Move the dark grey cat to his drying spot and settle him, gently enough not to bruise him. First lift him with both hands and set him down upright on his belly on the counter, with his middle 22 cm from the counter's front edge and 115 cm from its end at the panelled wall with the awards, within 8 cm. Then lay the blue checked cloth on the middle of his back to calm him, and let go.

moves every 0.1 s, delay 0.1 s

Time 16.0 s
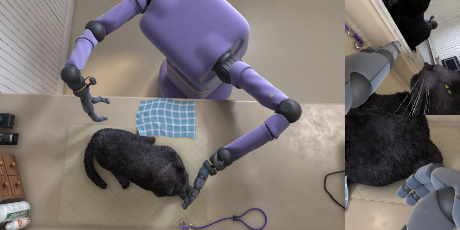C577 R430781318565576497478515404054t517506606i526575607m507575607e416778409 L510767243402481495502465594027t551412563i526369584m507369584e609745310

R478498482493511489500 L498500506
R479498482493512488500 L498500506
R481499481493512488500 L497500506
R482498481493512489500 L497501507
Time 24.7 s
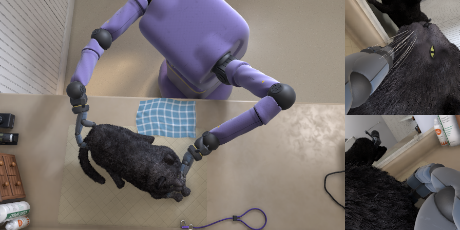C577 R427767286574534442436510424055t489508600i526578606m507578606e424776400 L495748254403479491500460592025t550411563i526371586m507371586e596724319

Rt526519504m500490500 Lt521512500i500499499m500510510
R519478502t526519504i500483498 Li500499498
R521474503 L494476511i500498498m500509509
R524470503 L497472511t522513500i500499498
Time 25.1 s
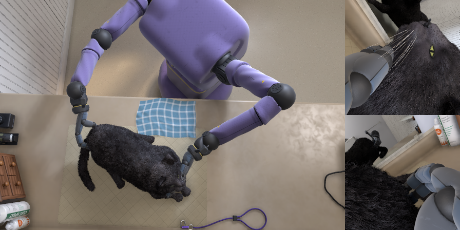C577 R427767286574534442436510423055t489507599i526578606m507578606e424776400 L494748254403479491500460592025t550411563i526371585m507371585e596724319

R528464504e508482496 L502467512
R533461506 L506463513493504498500t522514501m500510510
R538458507496498499500t526517505 L510461513493504498500
R542457508t526516505i500484499m500490500 L515459513t522515502
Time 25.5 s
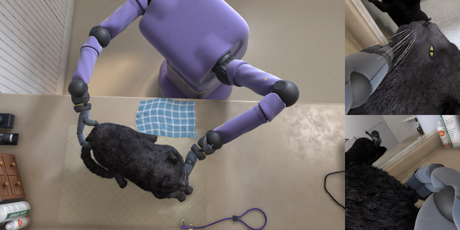C577 R430763286574534442436510424055t489507599i526578606m507578606e423772402 L497744255403479492501460592025t550411562i526370585m507370585e600724323

R547457508496498499500t526515505 L520460514493504498500i500499499m500510511
R550458509t526518505 L523461515
R553461509496498499500t526521504i500481498m500489500 L526464515
R554464509t526522503i500480497m500488499 L527466515t522516503
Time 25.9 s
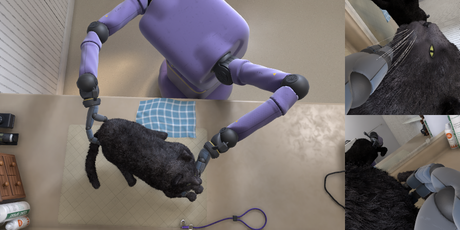C577 R441754289574534441435509424055t489507599i526578606m507578606e423767403 L508735256403478493503460592025t550411562i526370584m507370584e611727330

R555467508t526523503i500479497e515480491 L528470515494504498500t523516503
R556469508 L529473515t522516503
R557471508t527522503i500480497 L530475515m500510511
R558474508496497499500t527518505i500482498m500490500 L530477515t522515503
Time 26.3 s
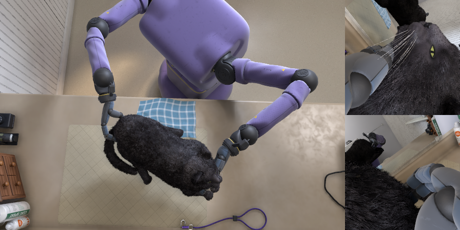C577 R459747291573534441434510425054t489508599i526578606m507578606e424760404 L526728258403478494503461592026t550411563i526370584m507370584e622735337

R557476507t527515506i500485499m500491500e521480490 L530480516t522514501m500510510
R557479507t527512506i500487499m500492500e523473492 L530483515i500499498m500509510
R556480507496496499500t527512506e525471493 L529485515t522515502
R555482506t527518505i500483498m500490499e528470495 L529488515494503497500i500500499m500511511
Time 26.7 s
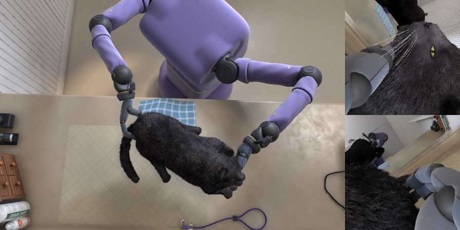C577 R476744293573534440434509425055t488507599i526578606m507578606e429752402 L543725260403478493503461592026t550411563i526370584m507370584e631745344

R554485505t527523504i500480498m500488500e532471493 L528491515m500511511
R554488505496496499500e532480489 L528493514495503498500m500511511
R552492504t527522504e528491488 L526496513t522516503i500500499
R551493504497496498500t527521504m500489499 L525499513495502497500i500501500m500511511
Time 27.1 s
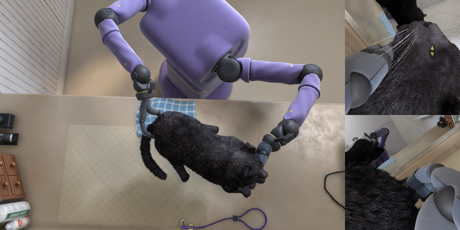C577 R493746293573534441435509424054t488508599i526578606m507578606e438742402 L561727262403477492502462592025t551411563i526371585m507371585e637755350

R550498505497495498500 L523503513m500512512
R547502504 L521507512i500501501
R542509503497496499500 L516513512496503497500t521516503
R536513502497496499500t527520505i500482498 L510517511
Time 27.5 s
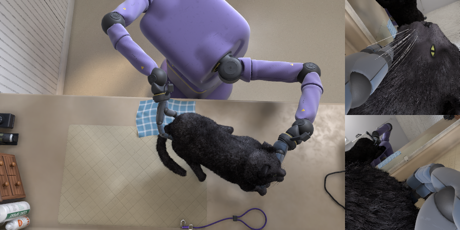C577 R508752293575534443437509423054t488508599i526578606m507578606e445743397 L577733263403477490500462593025t551412563i526371585m507371585e641765356

R528515503t527518505 L502519511
R522514503i500483498m500490499 L495518510t519514503
R518511504 L490515510t518513503m500511511
R516508504 L488512510t517512503
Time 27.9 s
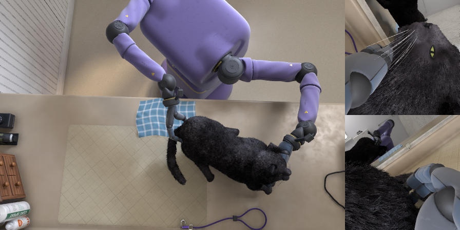C577 R516765293575534443438509422054t487508599i526577606m507577606e446750392 L585746263403477489498462592025t551412564i526372586m507372586e643775360

R515503503t528519505m500490500e505523490 L487508510i500499500
R514500503e506519491 L486505510t516512503m500510511
R514499503 L485503510i500499499m500510510
R514498504 L485502510t516511502i500499498m500509510
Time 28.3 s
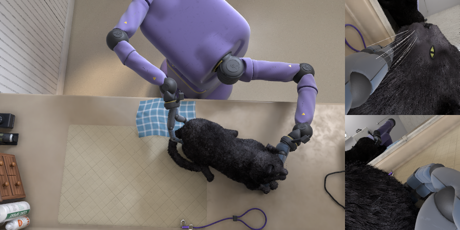C577 R516774293575534443438509422054t487508599i526578606m507578606e445759389 L586755263403477488498462593026t551412564i526371585m507371585e643780362

R514498504497496498500 L485502509t515510502i500500499m500511511
R514498503e507514494 L485503509t513509502m500510511
R514499503e508516493 L485504509496504497500t512508502i500499499
R515500503t526521504i500480498m500488500e509515493 L486505509m500510510
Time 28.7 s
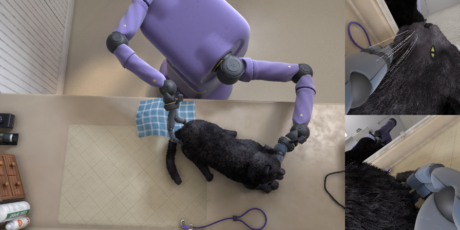C577 R516779293576533444438508422054t488508599i526578606m507578606e444765389 L586760264403478489498462593026t551412564i526370585m507370585e643783362

R515501503i500479497m500487499e509513493 L487507509t510507502i500499499m500510511
R515504502 L486508508i500501500m500511512
Rt522520502i500480497m500488499 L486507508t509507502i500501501m500512512
R516502501 L486506508t508506502
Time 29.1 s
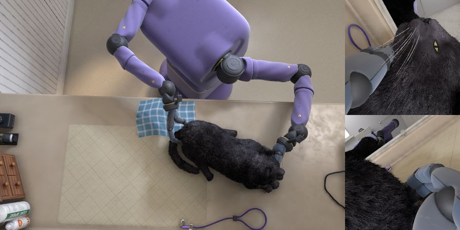C577 R516782293577532445440508421055t495508602i526579606m507578606e443770388 L585763264403480489496468595027t551412564i526370585m507370585e643786362

Rt520517502i500483498m500490499 Lt511508502i500499498m500510510
Rt519515503i500485499m500491500 Lt506505502i500498497m500509509
Rt519511503i500487499m500492500 Lt510507501m500508508
Rt518508503i500489499m500493500 Li500497496
